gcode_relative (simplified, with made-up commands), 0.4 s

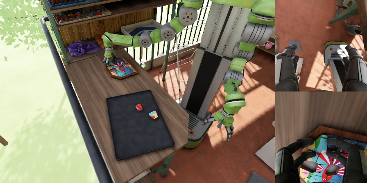R 378 -687 18, 0 0 -100, -100 6 0, 29, tips 19 -24 130, 18 21 131, -18 21 131, -18 -22 130. L 396 290 39, 0 0 -100, 0 -100 0, 126, tips 18 74 147, 18 -74 147, -18 -74 147, -18 74 147. Base. Camera 1077 291 872, -51 -48 -72, -68 73 -1

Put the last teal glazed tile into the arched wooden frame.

T1 G91 G1 X0.0 Y0.0 Z0.0 A0.0 B0.0 C0.0 S31.8
T1 M100 (thumb) 0.2 -7.4 3.5
T1 M100 (index) 0.0 10.0 3.5
T1 M100 (middle) 0.0 9.5 4.2
T1 M100 (ring) 0.0 -10.0 3.6
